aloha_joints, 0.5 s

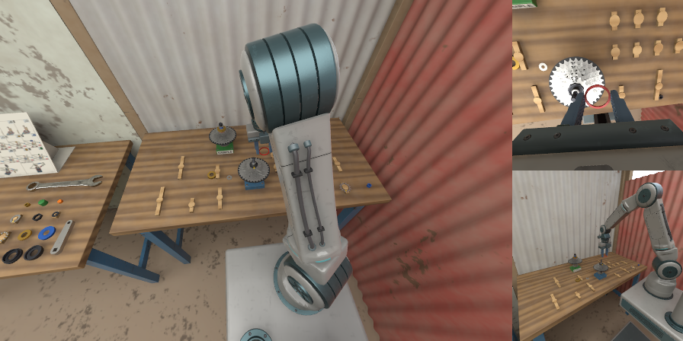R joints -36 21 -33 113 8 50 -1, 501 50 205, 1 -8 -100, 1 -100 8, 41. Torso joints 568. Base. Head -7 52. Camera -2 141 732, 61 -7 -79, -12 -99 0
[-0.627, 0.365, -0.569, 1.967, 0.144, 0.867, -0.012, 0.37, 0.568, 0.000, 0.000, 0.000, -0.119, 0.914]

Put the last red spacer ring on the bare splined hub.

[-0.710, 0.448, -0.543, 2.010, 0.201, 0.760, 0.056, 0.27, 0.568, 0.000, 0.000, 0.000, -0.118, 0.914]
